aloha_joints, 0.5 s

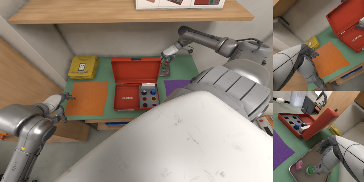R joints -8 75 -2 89 114 -67 -79, 423 -600 104, 3 2 -100, 43 90 3, 52, tips 13 17 134, 26 84 136, 7 85 135, -11 43 71. L joints 22 33 -41 139 26 -91 31, 478 98 190, 0 0 -100, -81 59 0, 104, tips 9 10 133, 25 -112 135, 6 -113 135, -11 -113 131. Torso joints 888. Base. Head -40 60. Camera 105 -46 710, 39 -32 -86, -64 -77 0
[0.377, 0.579, -0.715, 2.419, 0.460, -1.582, 0.545, 1.00, 0.009, 0.010, 0.133, 0.025, -0.112, 0.135, 0.006, -0.113, 0.135, -0.011, -0.113, 0.131, -0.138, 1.307, -0.040, 1.547, 1.985, -1.172, -1.384, 0.50, 0.013, 0.017, 0.134, 0.026, 0.084, 0.136, 0.007, 0.085, 0.135, -0.011, 0.043, 0.071, 0.888, 0.000, 0.000, 0.000, -0.695, 1.040]

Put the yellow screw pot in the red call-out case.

[0.376, 0.580, -0.715, 2.422, 0.460, -1.584, 0.546, 1.00, 0.009, 0.010, 0.133, 0.025, -0.112, 0.135, 0.006, -0.113, 0.135, -0.011, -0.113, 0.131, 0.230, 1.196, -0.210, 1.268, 1.817, -1.208, -1.210, 0.50, 0.013, 0.016, 0.134, 0.026, 0.084, 0.136, 0.007, 0.084, 0.135, -0.011, 0.043, 0.071, 0.888, 0.000, 0.000, 0.000, -0.694, 1.040]
